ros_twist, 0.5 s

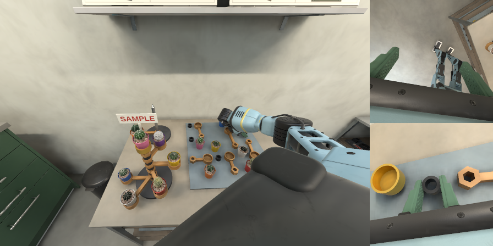R 423 -665 32, -37 -63 -68, -87 50 0, 29. L 335 396 420, 0 0 -100, 26 -97 0, 110. Base. Head -32 40. Camera 150 -45 590, 65 -41 -64, -53 -85 0

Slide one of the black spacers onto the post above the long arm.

right_twist: {linear: {x: 0.095, y: 0.157, z: 0.117}, angular: {x: 0.01, y: -0.01, z: 0.86}}
right_gripper: {position: 0.017}
left_twist: {linear: {x: 0.000, y: 0.000, z: 0.000}, angular: {x: 0.00, y: 0.00, z: 0.00}}
left_gripper: {position: 0.110}
cmd_vel: {linear: {x: 0.000, y: 0.000}, angular: {z: 0.000}}
head: {pan: 0.00, tilt: 0.00}
